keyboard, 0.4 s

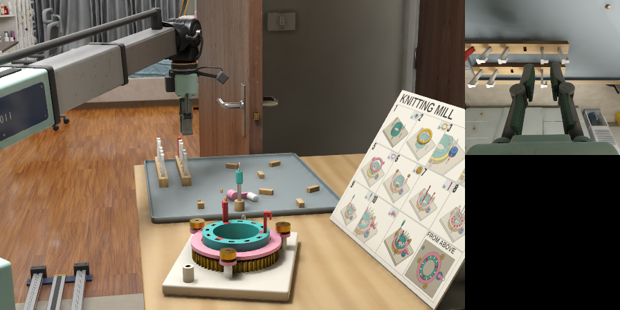R -116 342 1635, 0 100 -1, 20 -1 -98, 21. Base. Camera 479, 0 24 97, 100 1 0

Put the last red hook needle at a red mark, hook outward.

> a19 f7 w92 e2
